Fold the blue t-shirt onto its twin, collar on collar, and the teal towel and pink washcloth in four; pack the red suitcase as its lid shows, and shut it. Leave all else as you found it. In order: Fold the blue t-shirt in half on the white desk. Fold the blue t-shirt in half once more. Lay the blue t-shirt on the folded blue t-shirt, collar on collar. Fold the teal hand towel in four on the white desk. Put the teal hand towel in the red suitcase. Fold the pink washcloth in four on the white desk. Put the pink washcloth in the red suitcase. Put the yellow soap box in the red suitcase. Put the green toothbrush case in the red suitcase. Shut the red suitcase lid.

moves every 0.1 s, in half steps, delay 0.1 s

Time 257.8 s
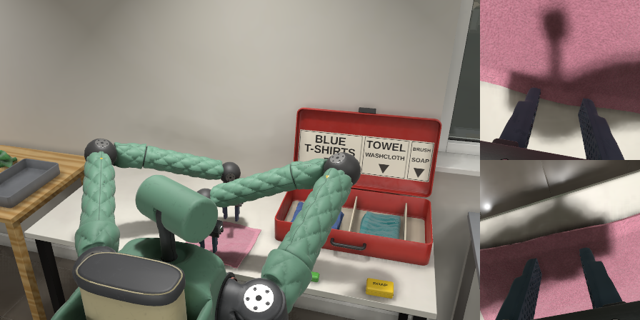C527 R462781616500600500407500537040e577682588 L483781669500600500407500537041e364690646

hold
hold
L501498498
R501498498
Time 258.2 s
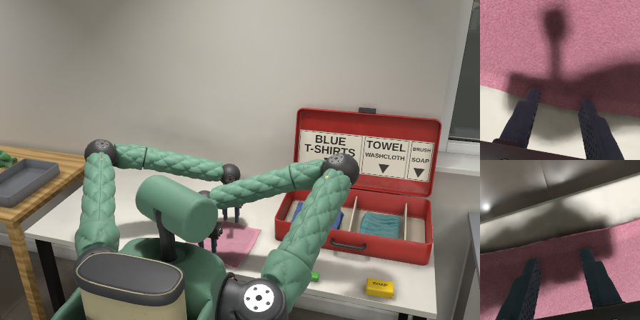C527 R462781616500600500407500537040e577682588 L483781669500600500407500537041e364690646

hold
hold
R502500497 L501500498
R502504497 L501504498
R500510497 L501510498
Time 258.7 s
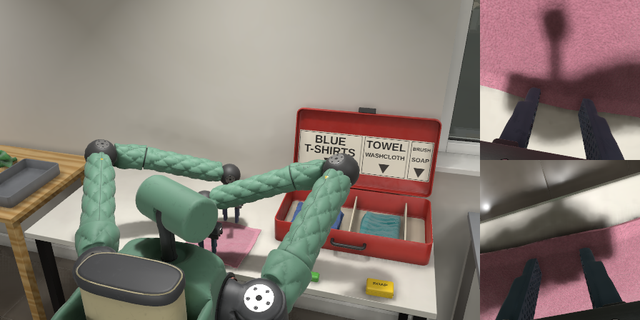C527 R462782616500600500407500537040e577683588 L483782669500600500407500537041e364691647

R500514497 L501512498
R500516497 L501514498
R500514497 L502514497503502500500
R500512497 L502510497
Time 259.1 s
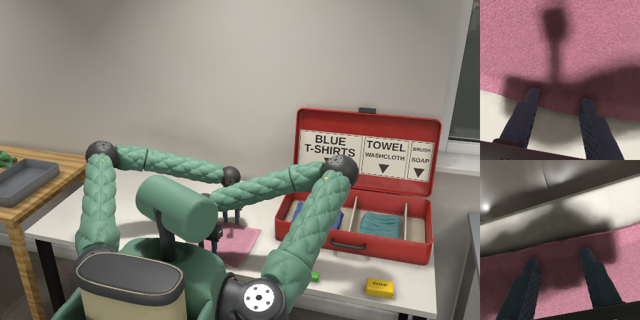C527 R462785616500600500407500537040e576685589 L484785669500600500407500537041e365692647

R501508498 L501506498
L501502498
hold
hold
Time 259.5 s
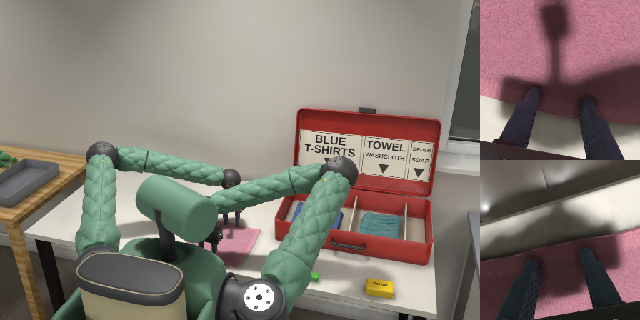C527 R462787616500600500407500537040e576686590 L484787669500600501407500538041e365693647

hold
R500498497 L501498498
R500502497 L501500498
R500504497 L501504498
R501504498 L501504498
R501502498 L501504498
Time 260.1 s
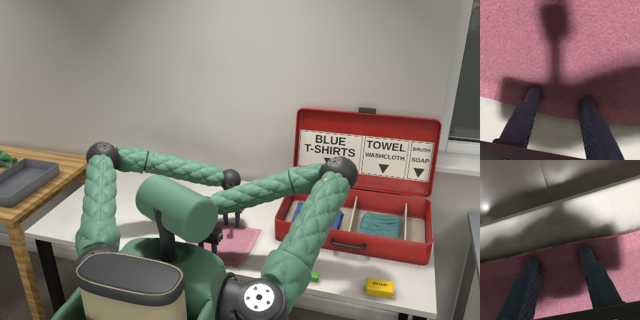C527 R462788616500600500407500537040e576686590 L484788669500600501407500538041e365694648

R502502497 L501502498
R501504498502500501493 L501504498500500500493
hold
R501502498500500500493
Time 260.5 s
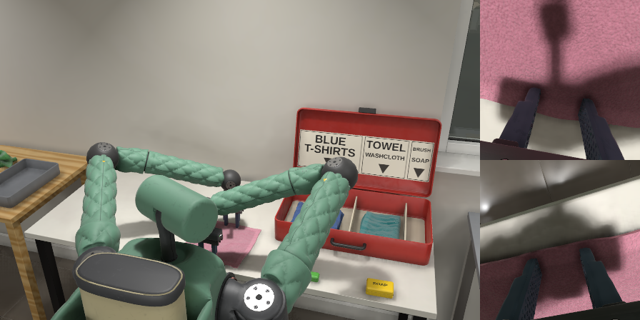C527 R462788616500600500407499537035e576687590 L484788669500600501407500538040e365694648

R502502497498500499497 L500502497
L500502497500500500497
R501504498
R501504498500500500495 L501502498500500500495
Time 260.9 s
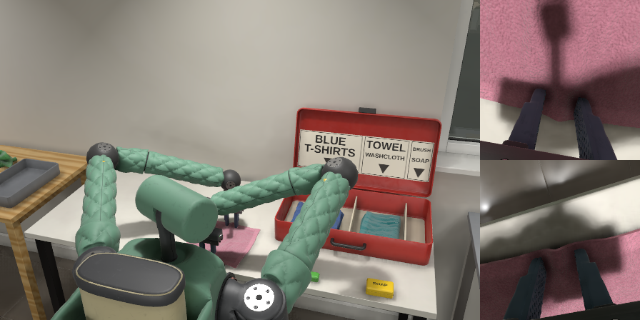C527 R462788616500600500407500537031e576687590 L484788669500600500407500538031e365694648

R501502498
hold
hold
R502502497500500500493 L500502497500500500493
hold
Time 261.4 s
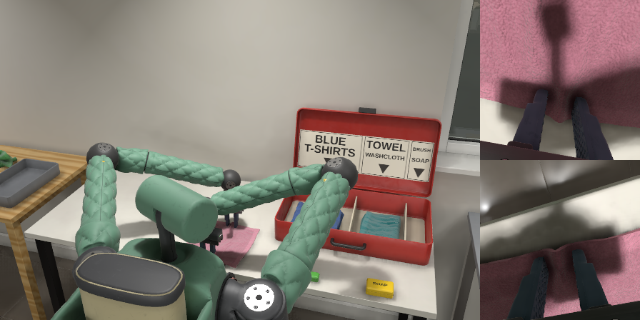C527 R462788616500600500407500537020e576687590 L484788669500600500407500538020e365694648

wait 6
R501504496
hold
hold
R502502497
hold
hold
hold
R500504497
hold
hold
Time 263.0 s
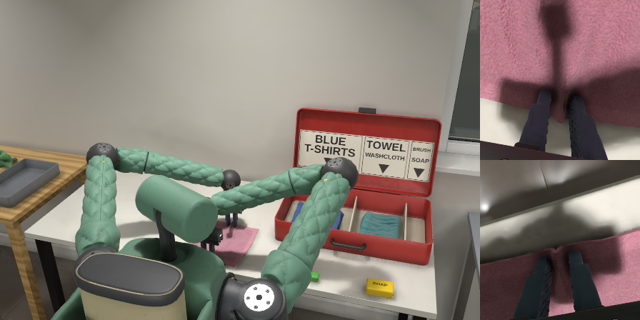C527 R462788616500600500407500537019e576687590 L484788669501600500407500538020e365694648

R501502496
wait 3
R501504498
hold
hold
L501504498
R501502496
L500502497
hold
hold
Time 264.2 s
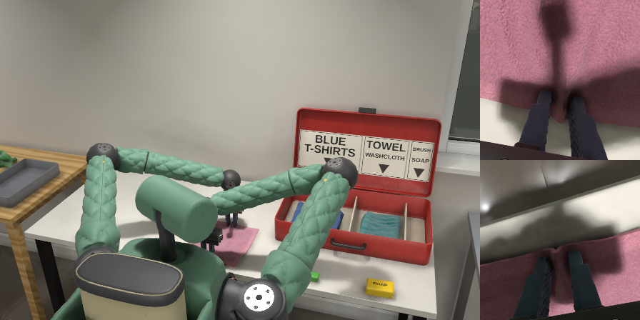C527 R462788616500600500407500537019e576687590 L484788669501600500407500538020e365694648

R501504498
hold
hold
hold
R501502498
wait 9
R501504498
hold
hold
hold
R501502498
hold
R501504498503500500490 L501502498500500500490
R500504497503500500490 L501502498500500500490
R501502496500500500490 L500502497500500500490
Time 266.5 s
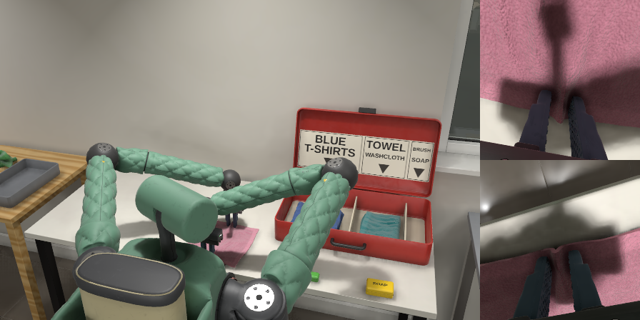C527 R462788616500600501407500537019e576687590 L484788669501600500407501538019e365694648

R502502497500500500492 L500504497502498501495
R502504497500500500495 L500502497502498501495
R502502497500500500495
hold
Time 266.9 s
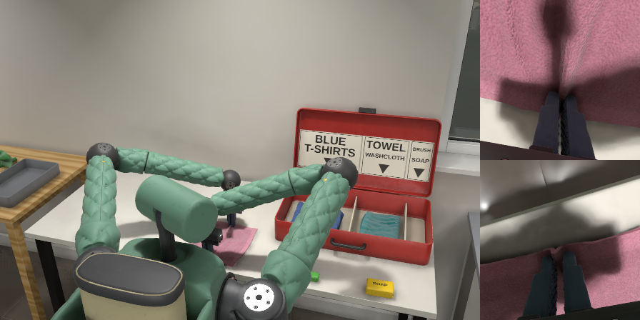C527 R462788616500600501407500537005e576687590 L484788669500600501407500537005e365694648

R500504497
L501504498500500500490
R501502498500500500490
L501502498
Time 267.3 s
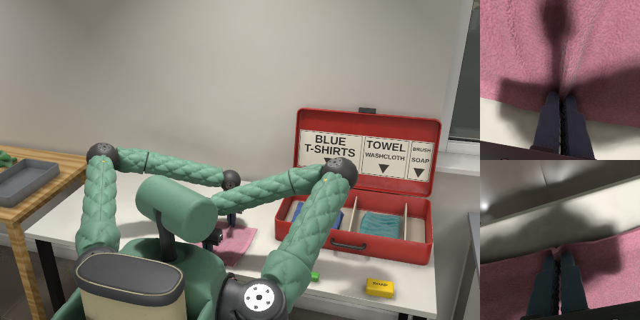C527 R462788616500600501407500537004e576687590 L484788669500600501407500537005e365694648

hold
R500504497
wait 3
R500494497 L500494497
R500482497 L498482499
R497466498 L496466499
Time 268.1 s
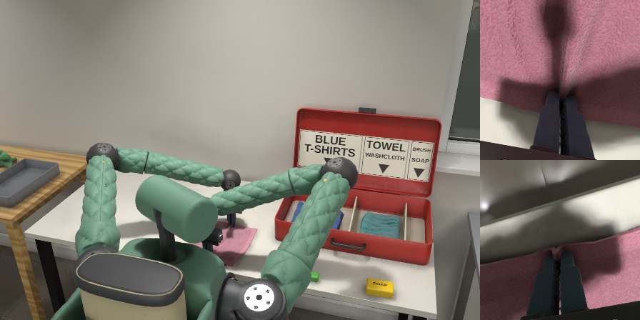C527 R462787616500600501407500537004e576686590 L484787669500600501407500537004e365694647

R495454496 L496452499499502502500
R494448498 L496448499
R496450499497502500500 L494448501e501484496
R492450501 L492450501
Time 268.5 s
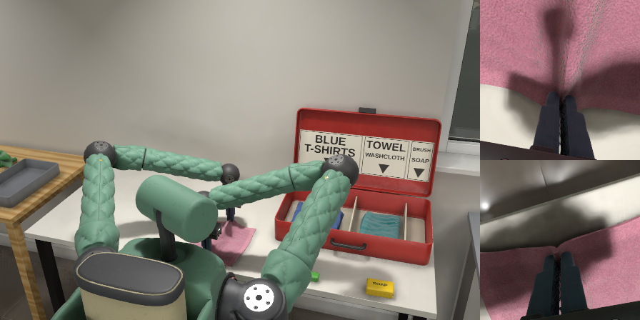C527 R461779616500600501407500537004e576682588 L483779670500600500407500538004e362690646

R489452502e492482497 L488452503
R486454502500498500500 L484454505
R481454506502498501500 L480454507500498503500
R478456506500498503500 L475456506
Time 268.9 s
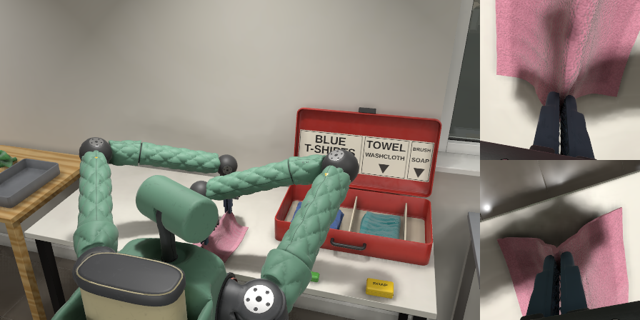C527 R458769617500600500407500537004e574677587 L479769671500600500407500538004e359686644

R477460508 L474460508500498503500
R474462508500498503500 L472460511e486488492
R474464508 L470462510500498503500
R471464508502498504500 L469462512502498504500
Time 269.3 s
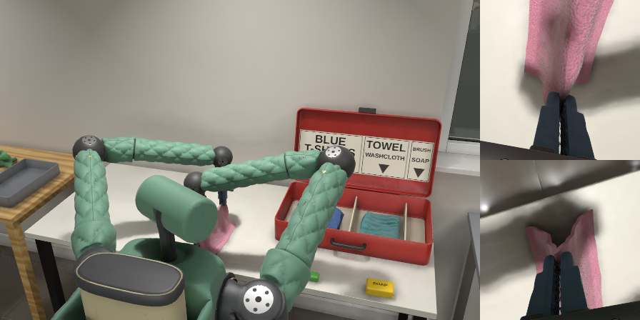C527 R453762620498600500407498536004e571674588 L474762673498600500407498537004e354682641

R470466510 L467466510502498504500
R466472512502498504500 L463472512502498504500
R463478512502498504500e474504515 L459478514502496504500
R462486514501496506500e475508516 L458486516504496505500
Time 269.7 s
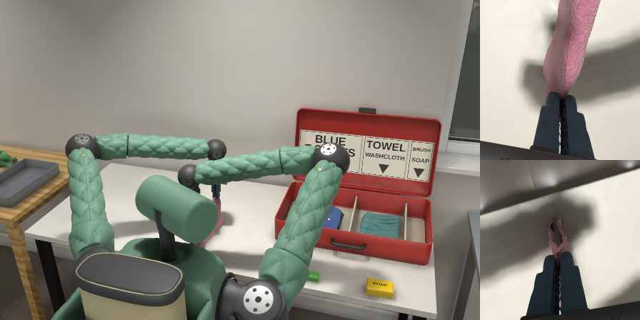C527 R446756622496600501406496535004e566673590 L466756676496600501406496535004e348681639

R462492514502496507500 L457490518502498507500
R462494514502498507500 L454494518502498507500e484502495
R463496512504498505500 L458496516502496507500e485504496
R467496510502498504500 L465496514e490504497
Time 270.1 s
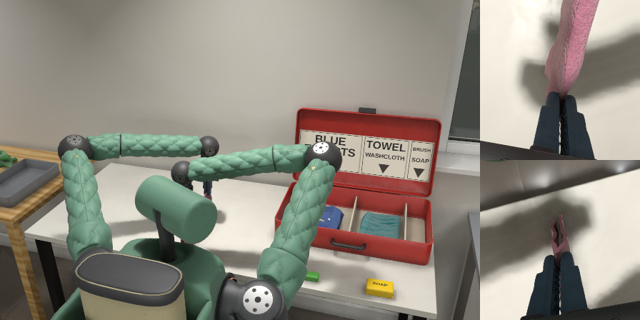C527 R438754626492600502406492533004e561673593 L457754680492600502406492533004e343680636

R477496508502498504500 L474496508502498504500
R489496504 L488496503
hold
L501496498
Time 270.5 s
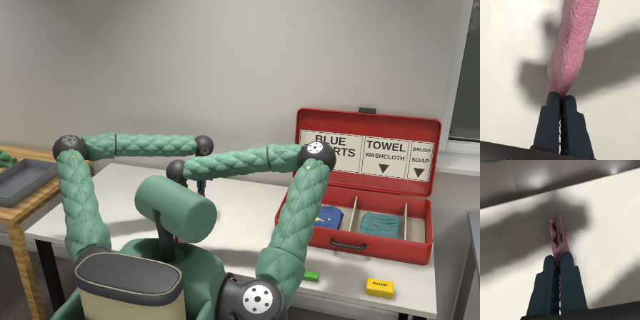C527 R434754628490599503406490532004e559674594 L452754682490599503406490532004e341680635

hold
L500496497
hold
hold
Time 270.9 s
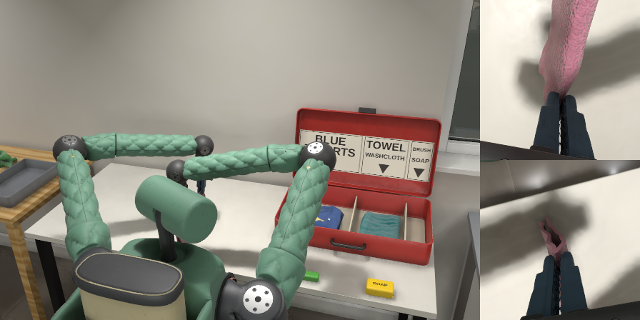C527 R434754628490599503406490532004e559674594 L452754682490599503406490532004e341680635

hold
hold
R506500495502498504500 L508500496500500503500
R510504493502498507500 L512504494504500505500
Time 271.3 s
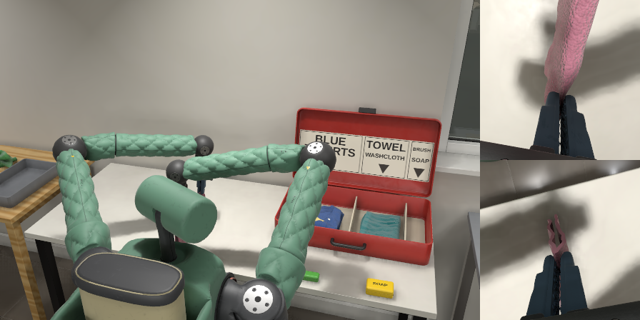C527 R434754628490599503406490532004e560674594 L452754682490599503406490532004e342680636

R520508490503500510500 L520508493504500508500
R524510491503500510500 L524510491504500511500
R527514488504500511500 L528514489503498512500
R526514489504500511500 L528514489504498511500
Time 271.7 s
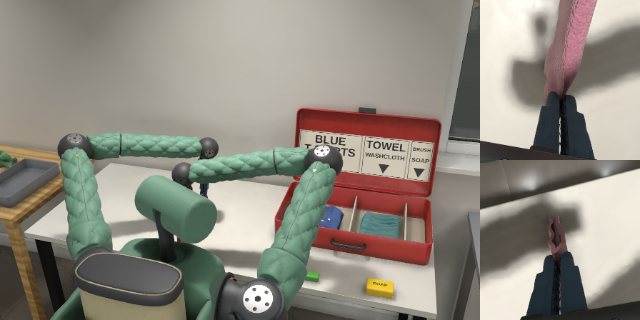C527 R438757626484599505406484531004e567678591 L456757681484599505407483532004e349679638

R527514488504500511500 L526514489504500511500
R526512489504500511500 L526512489504500511500e551496516
R527512488503500510500 L528512489503500510500e552496514
R528512489503500510500 L528510489504500508500
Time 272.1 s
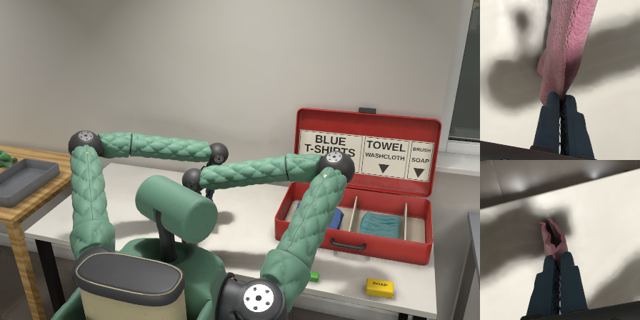C527 R443760624477597508408476530004e576683588 L462760679477597507408476530004e357677640

R528514486503500510500 L528512489504500508500
R527512488503500510500e540526483 L528510489504500508500
R528512489502500507500 L528510489503500510500
R528510489502500507500 L527510490503500510500
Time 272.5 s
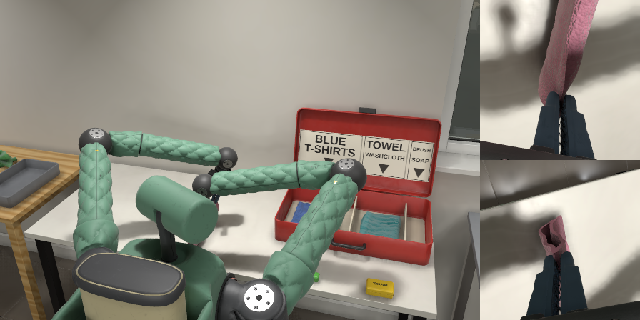C527 R449763622471595510410469530004e585686584 L467763677471595509409470530004e366676642

R528512489503498510500 L528512489504500508500
R527512488503498510500 L528512489504500508500
R527512488502500507500 L528512489502500507500
R527512488502500507500 L527512488502500507500
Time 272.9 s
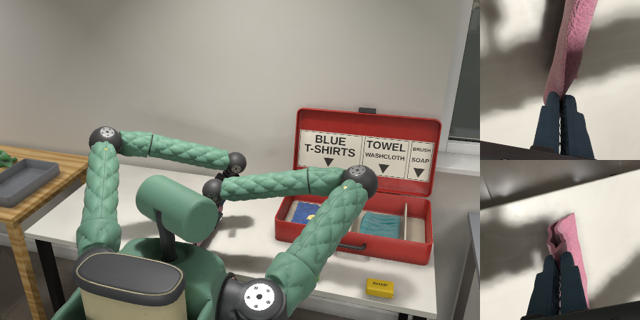C527 R455766620466593511411464529004e593691579 L473766675466593511411464529004e375676644

R526514489502500507500 L526514489502500507500
R526516489502500507500 L526516489502500507500e554508508
R526516489502500507500 L527516490502500507500
R526516489502500507500 L526516489502500507500
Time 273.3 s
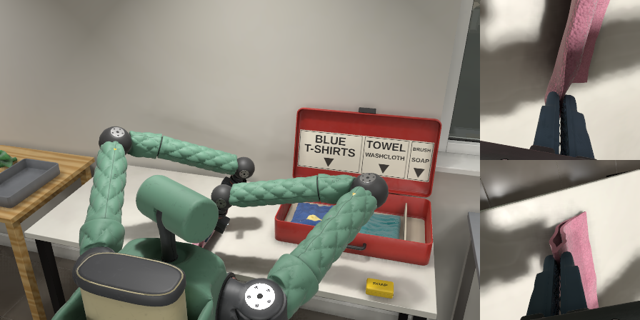C527 R460770619462591513413460528004e600697574 L479770673462592512413460529004e383676644

R526518489502500507500e534528475 L526516489502500507500
R526518489501500506500 L524516491504500505500
R523518490501500506500 L524516491504502505500
R523518490502500507500 L524518491502502507500
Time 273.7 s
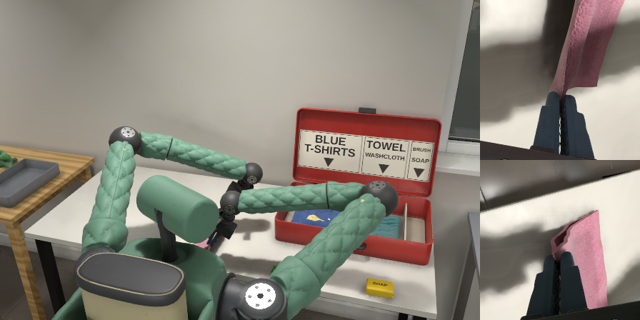C527 R466774617458590514415456528004e606701569 L484774671458590514415456528004e391678645

R523518490502500507500 L524518491502500507500
R526518489 L524518491
R523518490500500503500 L523518490
R522520491500500503500 L522518491502500501500
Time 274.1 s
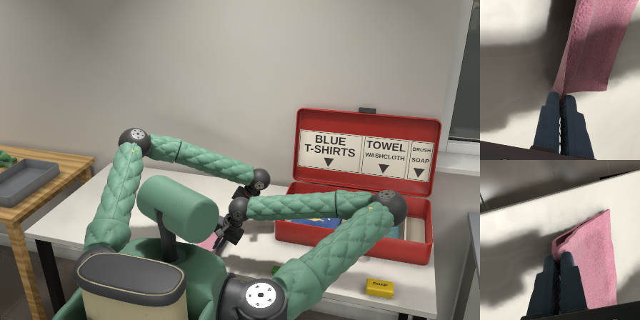C527 R471778615455588515417452527004e612706564 L489778670455588515417452528004e399681646

R520522490502500504500 L522520491502500504500
R520520490 L522520491e548520503
R518514493 L518516493
R512510494502500501500 L512510494502500501500
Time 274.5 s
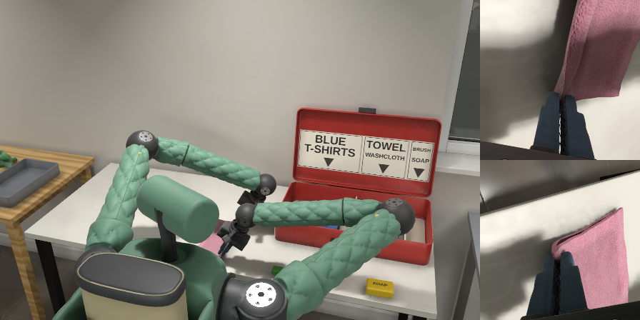C527 R476783613453587516418450527004e616710559 L494783668453587515418450527004e406682646

hold
hold
hold
hold
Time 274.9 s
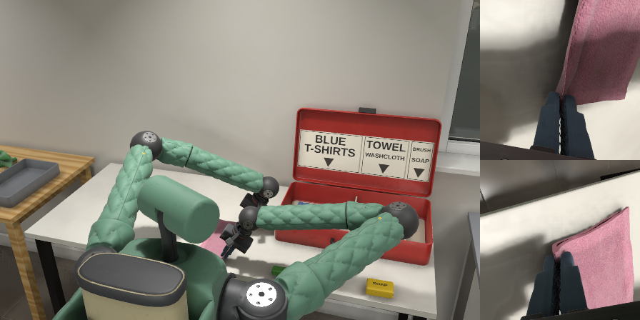C527 R477784613452586516418450527004e617711558 L495784668453587516418450527004e407683647

hold
R496498499 L497498500
L496498502
hold
hold
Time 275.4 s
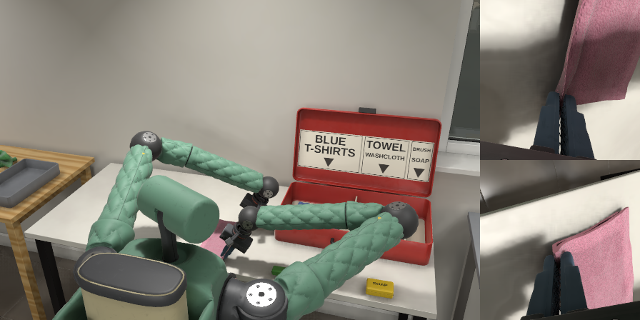C527 R477784613452586516418450527004e617711559 L495784668453587516418450527004e406683647

hold
R498496499500500500522 L498494499500500500522
L498492499
R497494498
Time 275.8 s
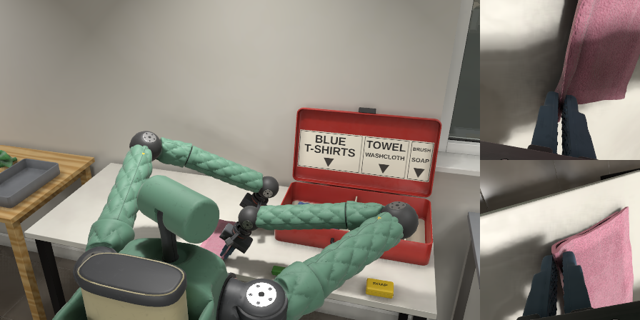C527 R477784613452586516418450527026e617711558 L495783668453587515418450527026e406683647

R497494498e499500502 L497494498
R498492499e500498500 L497494498
L497492498
hold
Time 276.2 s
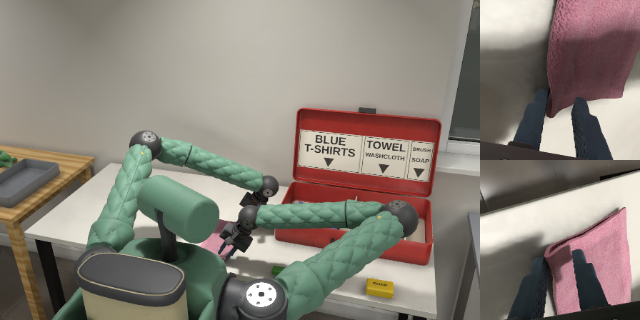C527 R477783613452586516418450527026e617709558 L495783668452587516418450527026e406682646

hold
hold
hold
R496484499499498494514 L497484500498504496514
R497468500500494490500 L494468501493508490500
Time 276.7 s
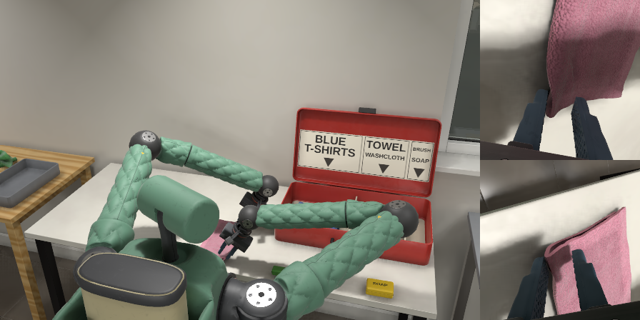C527 R477782613453587516417451526026e616708559 L495782668453587516418451528031e405682646

R499452502501490486500 L484454501489510484500
R500446503500486483517 L476448499487514480510
R502458504502480484500 L474460498488522483500e437498500
R502478504504474485500e488482513 L477478498490528487500
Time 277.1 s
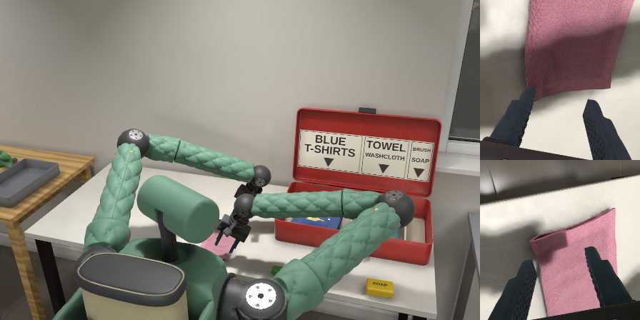C527 R477773614461591512410460517050e613700561 L491773668465593513416463541050e392680646

R506490505506470489500e489494512 L480490497490532490500
R506492505506468489500e492498511 L476492499490532490500
R504492505506468489500e490500513 L473492500491532488500
R504492505506468489500 L470492497491532488500
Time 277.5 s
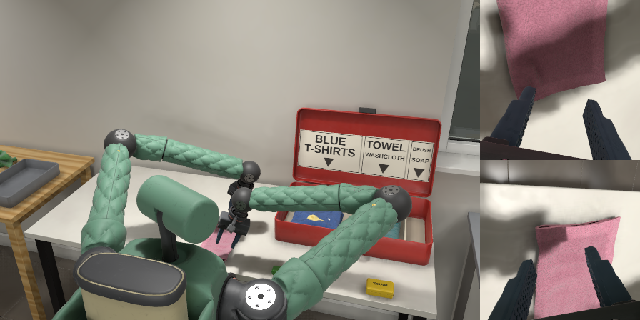C527 R479771615466594508406467496050e611698563 L487772668475596513426473561050e380681646

R505492506507468490500 L468490496490532490500
R508492506507468490500 L468492496492532491500
R508492506506468489500 L470492497493532490500
R507492508507468488500 L468492496491532488500
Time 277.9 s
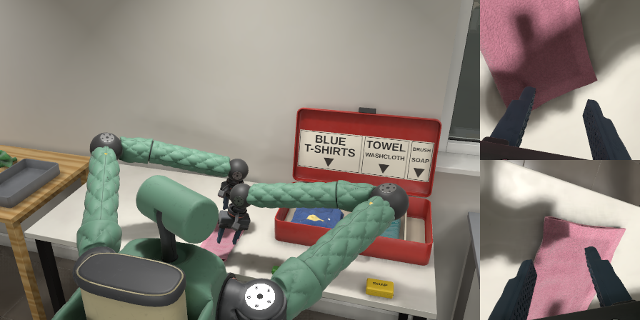C527 R480770617472596505407474472050e609697564 L480770668485598512440482578050e367684645

R508494509507468488500e488496513 L468492496490532490500e448524496
R507492508506470489500e489494512 L469492494492532491500e454522495
R508492506506470489500e489498512 L470492493492532491500e454524495
R508494509507468490500e490502513 L470492493490532490500e455528494
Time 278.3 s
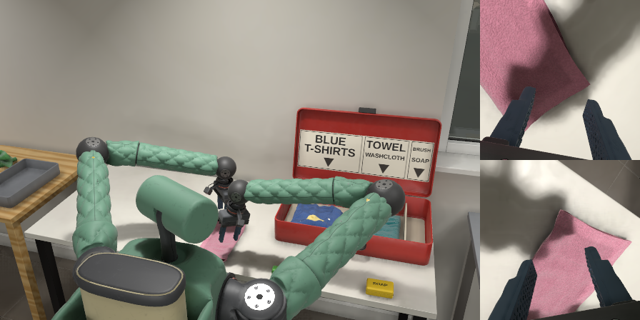C527 R482769619478598504414483451050e607695566 L474769667495600508459491591050e355688643

R510494510507468490500 L472494494490534490500
R509494512507468490500 L474494491490534490500
R507496510506468489500 L477496488492532491500
R506498515506468489500 L476496485493532490500
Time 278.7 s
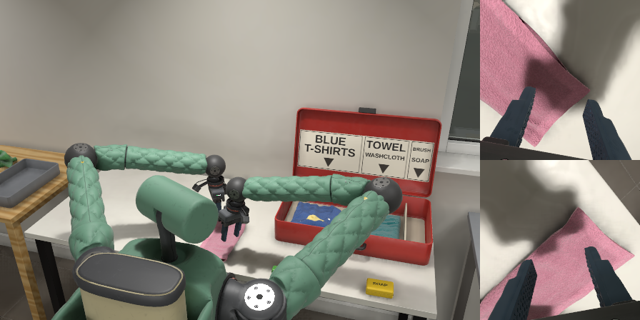C527 R484768621485599504427491432050e605694568 L468769665503600501482500598050e345693641

R508502526504468491500 L476500475496534492500
R510506537504468495500e487512518 L476506465498534496500e475516494
R510510543504466495500 L481510458501534498500
R510514547504466495500 L489512454502534497500
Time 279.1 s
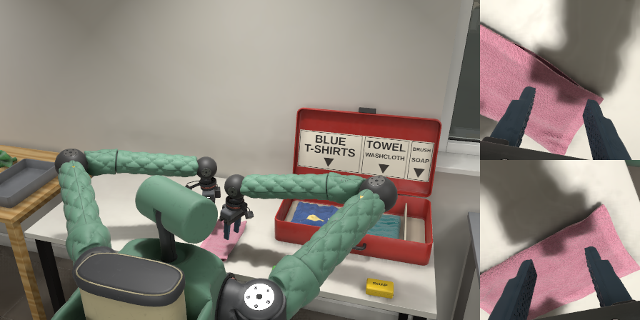C527 R485770629489599503445497417050e603695571 L464770659507600498506502600050e337696639

R508516546504466495500 L492516454502534497500
R506518545504466495500 L492518457500534497500
R504526538502474497500 L496526462501526498500
R501538528502484497500 L500536467501516498500e505520506
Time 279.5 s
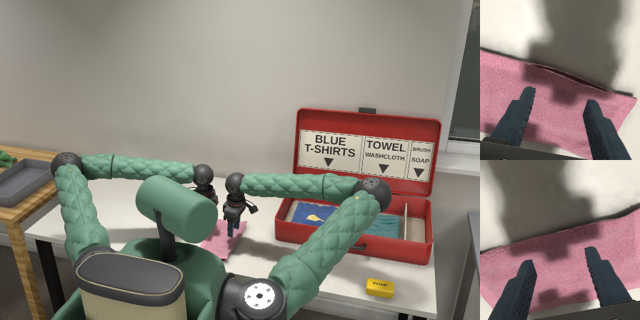C527 R486775638491600502465499406050e600699576 L462775651508600497529500596050e334700638

R498538516501492498500e484524521 L503538480500508500500e513518510
R495532506 L506532489e512520511
R497518500 L504518495500500500500e511514508
hold
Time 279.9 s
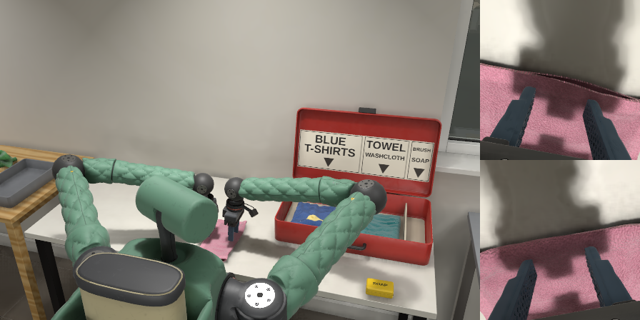C527 R486782641492600502469500405050e598702578 L462782649508600497532500595050e335702639

L502496497
hold
hold
hold
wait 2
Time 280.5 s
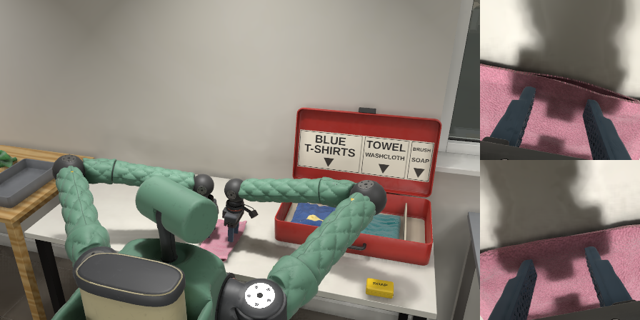C527 R486782641492600502469500405050e598702578 L463782649508600497532500595050e335702639

R502496497 L502498497
L504498495
hold
L501496498
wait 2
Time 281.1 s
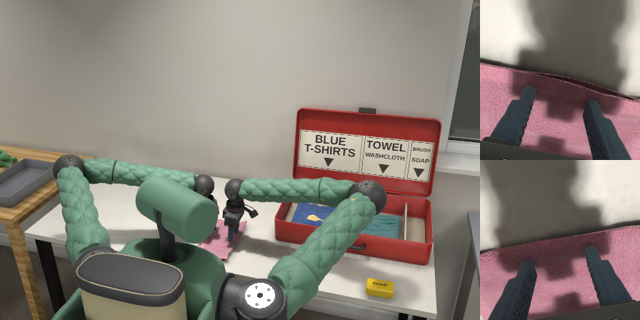C527 R486782641492600503469500405050e598702578 L463782648508600497532500595050e335702639

R502502497 L502502497
R502508497 L501506496
R501512496501500498500 L501510496500500503500
R500510497 L501510496
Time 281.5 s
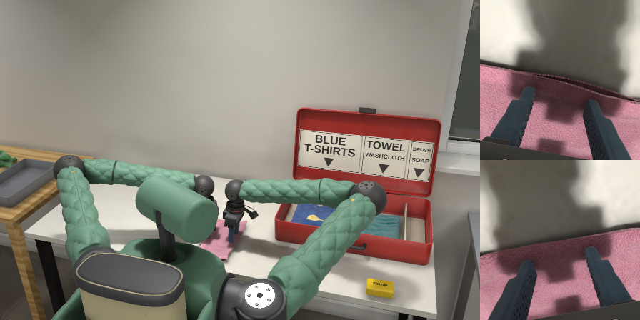C527 R486784640492600503469500405050e598703578 L463784648508600497532500595050e336702639

R500510497500500497500 L502508497
R500510497 L501508498502500501500
L501504498
hold
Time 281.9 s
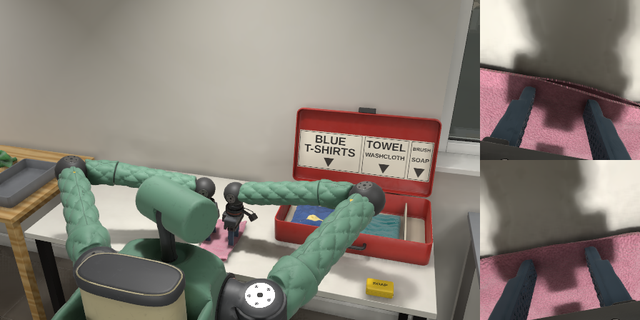C527 R486786640494600502469500405050e597704579 L463786648507600498532500595050e337703640

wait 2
R501498498 L500498497
R501502498 L500500497
R501504498 L501504498
R500504497 L501504498
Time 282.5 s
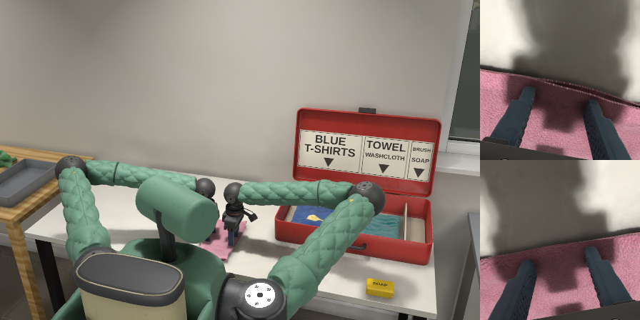C527 R486786640494600502469500405050e597704579 L463786648507600498532500595050e337704640

R500504497 L502504497
R500506497 L502504497
R501506498
hold
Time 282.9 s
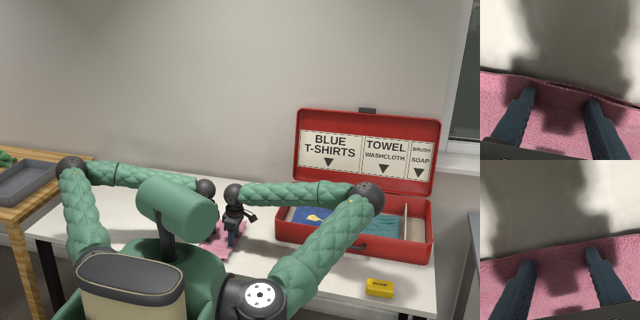C527 R486787640494600502469500405050e597705579 L463787648507600498532500595050e337704640

R501504498500500500492 L501502498500500500492
L501504498
hold
R500504497
